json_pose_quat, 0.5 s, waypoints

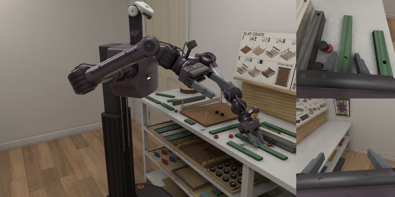R 599 -466 422, 89 -19 -42, -21 -98 0, 110. L 703 28 17, 57 -41 -71, -59 -81 0, 44. Base. Camera 778 -1310 668, -43 85 -30, 90 44 -4
{"right": {"position": [0.599, -0.466, 0.422], "rotation": [0.057, 0.838, -0.090, 0.535], "gripper": 0.110}, "left": {"position": [0.703, 0.028, 0.017], "rotation": [0.117, 0.879, -0.287, 0.363], "gripper": 0.044}, "base": [0.000, 0.000, 0.000]}

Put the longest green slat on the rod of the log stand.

{"left": {"position": [0.702, 0.029, 0.017], "rotation": [0.118, 0.878, -0.287, 0.364], "gripper": 0.000}}
